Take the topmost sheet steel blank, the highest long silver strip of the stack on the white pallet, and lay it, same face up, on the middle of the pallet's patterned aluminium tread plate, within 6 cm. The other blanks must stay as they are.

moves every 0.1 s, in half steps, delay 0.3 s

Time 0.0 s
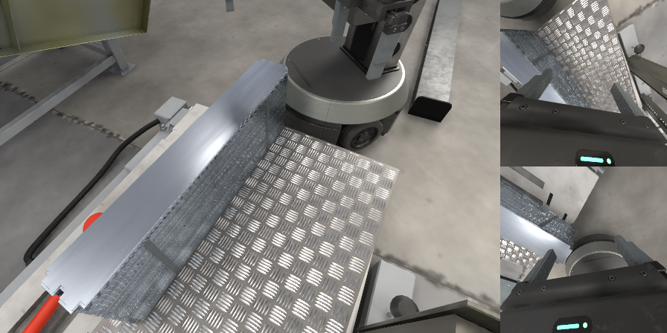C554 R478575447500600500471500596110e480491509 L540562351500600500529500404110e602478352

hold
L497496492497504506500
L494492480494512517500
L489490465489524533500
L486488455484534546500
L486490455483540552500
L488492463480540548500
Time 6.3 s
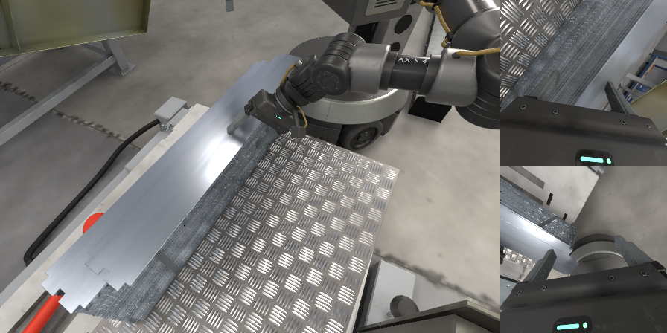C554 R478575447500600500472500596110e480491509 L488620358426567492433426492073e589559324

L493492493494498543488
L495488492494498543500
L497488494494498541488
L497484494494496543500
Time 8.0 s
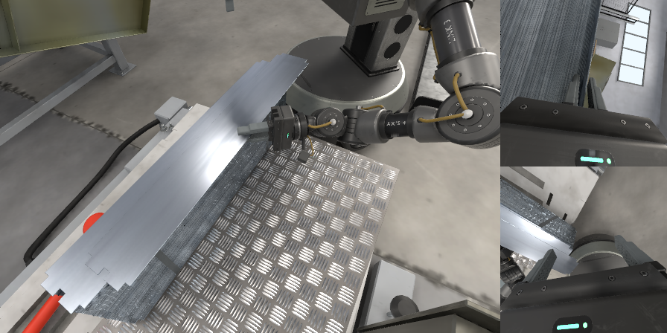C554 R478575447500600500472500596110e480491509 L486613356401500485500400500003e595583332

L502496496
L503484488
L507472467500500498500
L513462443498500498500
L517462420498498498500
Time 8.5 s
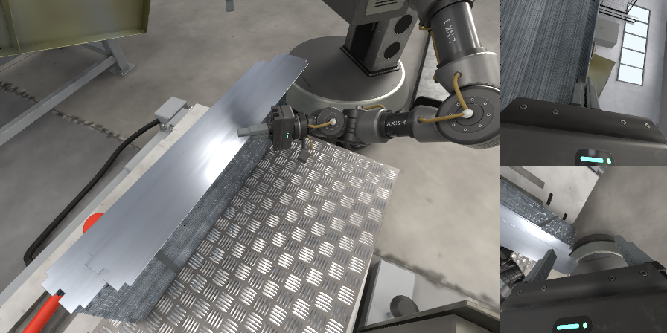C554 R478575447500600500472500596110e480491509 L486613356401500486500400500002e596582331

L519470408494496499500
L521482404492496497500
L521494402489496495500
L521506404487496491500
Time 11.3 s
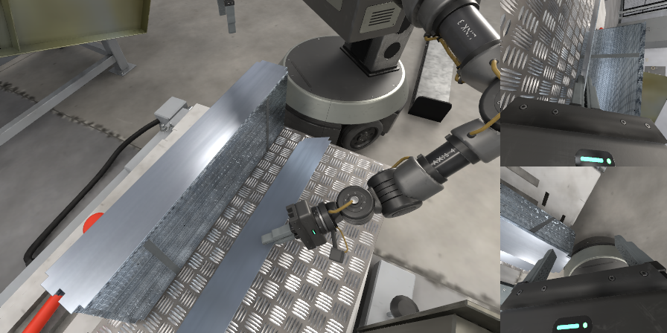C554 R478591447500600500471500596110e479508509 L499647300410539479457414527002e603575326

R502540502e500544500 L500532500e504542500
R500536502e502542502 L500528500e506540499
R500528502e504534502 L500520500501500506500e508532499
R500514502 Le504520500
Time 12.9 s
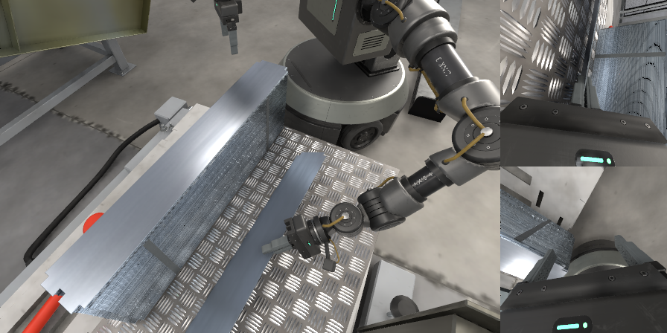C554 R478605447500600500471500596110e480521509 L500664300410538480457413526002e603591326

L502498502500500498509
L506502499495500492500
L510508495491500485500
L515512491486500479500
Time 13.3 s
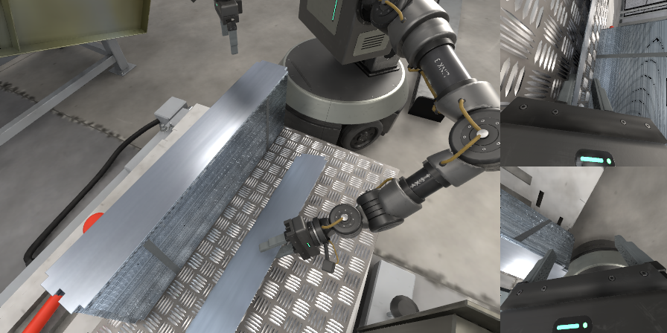C554 R478605447500600500471500596110e480521509 L499665300410538480457413526039e603591326

L519512488486500477500
L523508488486500479500
L523504488488500481500
L529502487490500483500
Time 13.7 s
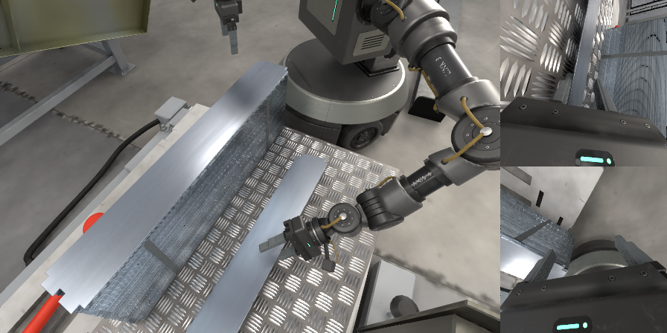C554 R478605447500600500472500596110e480521509 L501667299414546477449420532041e603589326

L535498489493500487500
L538480500
L539460510
L534432523
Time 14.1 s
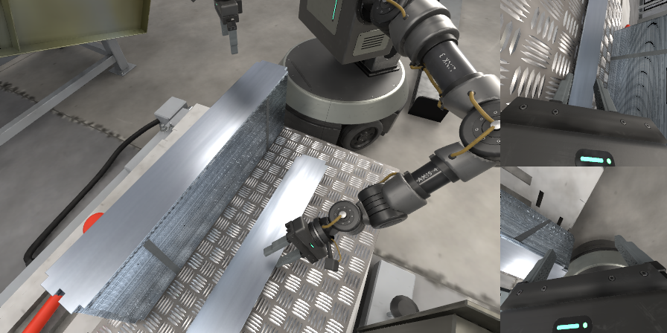C554 R478605448500600500472500596110e480521509 L506668297420554474440429537040e606585326

L529412531
L525398534
L523404534
L514434523
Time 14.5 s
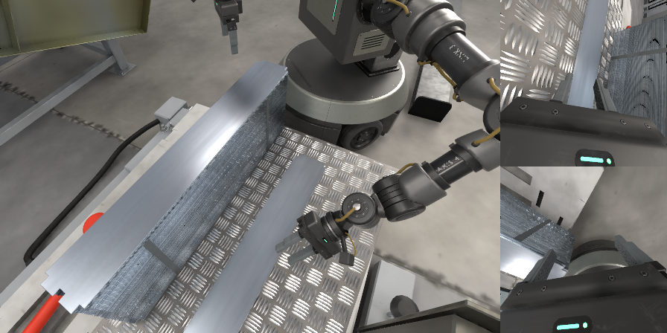C554 R478605447500600500471500596110e480521509 L513659299421555473439430538040e613574327

hold
hold
hold
hold
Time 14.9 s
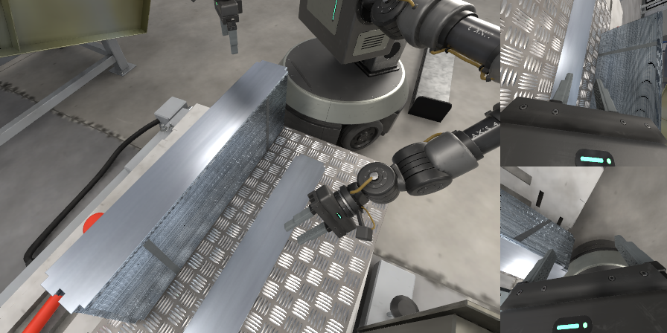C554 R478605448500600500472500596110e480521509 L517643305421555473439431538040e620564329

hold
hold
hold
hold
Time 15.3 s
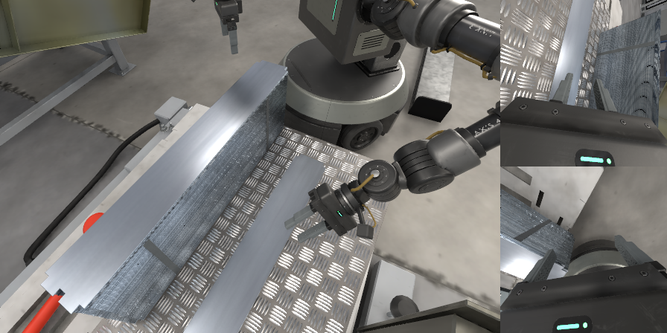C554 R478605448500600500472500596110e480521509 L516643305421555474439430538040e620564329

hold
hold
hold
hold
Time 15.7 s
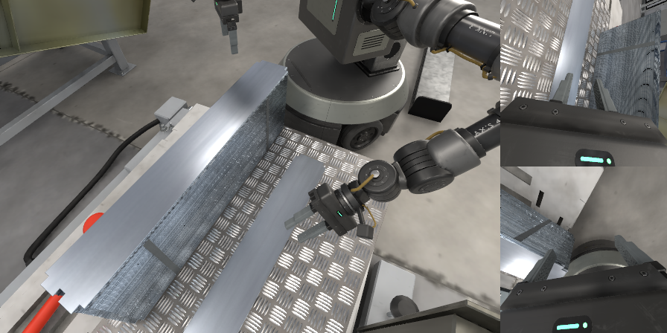C554 R478605448500600500472500596110e480521509 L517643305421555474439430538040e620564329

hold
hold
hold
hold
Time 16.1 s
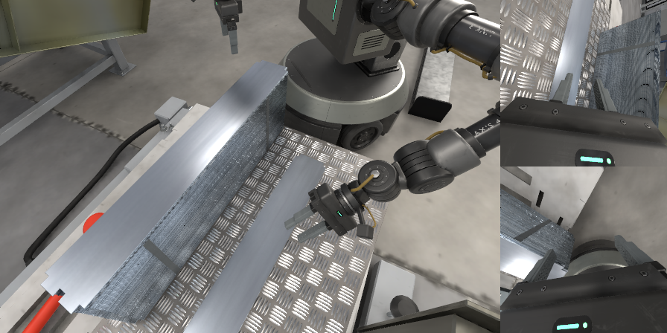C554 R478605448500600500472500596110e480521509 L517643305421555474439430538040e620564329

done
